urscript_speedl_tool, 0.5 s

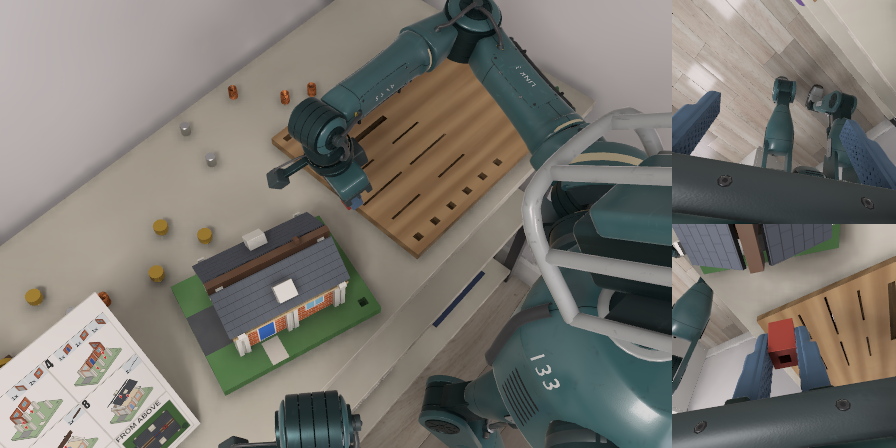R 23 910 634, 23 96 14, -55 1 84, 21. L -20 852 188, 0 100 0, 18 0 98, 110. Base. Camera 1114, 0 84 54, 100 0 0

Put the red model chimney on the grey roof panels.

speedl(in_tool([0.174, -0.013, -0.066, 0.02, 0.00, 0.09]), a=5) # right
rq_move(255) # right
speedl(in_tool([0.000, 0.000, 0.000, 0.00, 0.00, 0.00]), a=5) # left
rq_move(0) # left
set_base([0.000, 0.000, 0.000])
